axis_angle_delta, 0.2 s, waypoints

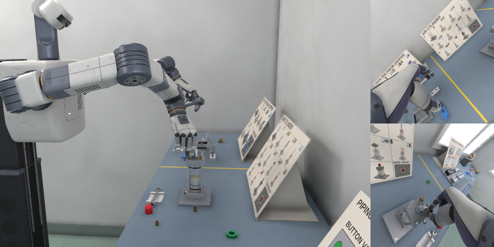R 538 -22 175, 0 1 -100, 46 -89 -1, 0, tips 15 37 124, 16 57 125, 7 44 66, -9 40 58, -21 40 53. L 500 370 273, 0 0 -100, -98 17 0, 72, tips 15 -4 124, 23 -90 126, 6 -90 125, -10 -40 66, -21 -39 59. Base. Camera 629 -1146 517, -9 98 -20, 100 9 -1

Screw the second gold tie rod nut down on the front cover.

right position: -0.2 -0.1 0.0; rotation: 0.00 0.02 -1.00 42.7; gripper: 0.0; thumb: 0.2 1.0 -0.3; index: 0.1 -0.9 -0.3; middle: 0.0 0.1 -0.2; ring: -0.1 0.1 -0.1; little: 0.0 0.2 -0.2
left position: 0.0 0.0 -0.1; gripper: 7.2; thumb: 0.0 0.1 0.0; index: 0.1 -0.1 0.0; middle: 0.0 -0.1 0.0; ring: 0.0 0.0 0.0; little: 0.0 0.0 -0.1
base: 0.0 0.0 0.0
